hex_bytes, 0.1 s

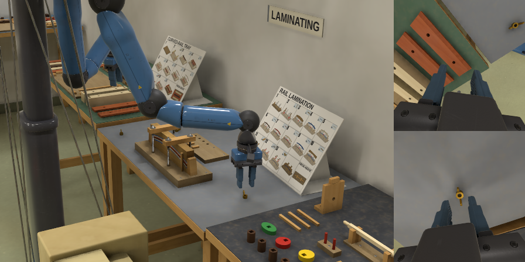R 173 877 1782, 0 100 0, 97 0 23, 31. L -356 738 2522, 4 99 9, -40 10 -91, 44. Base. Camera 935, 0 36 93, 100 -1 0

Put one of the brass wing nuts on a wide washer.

7FF80184D800800800AAA800800800800800800880800800800
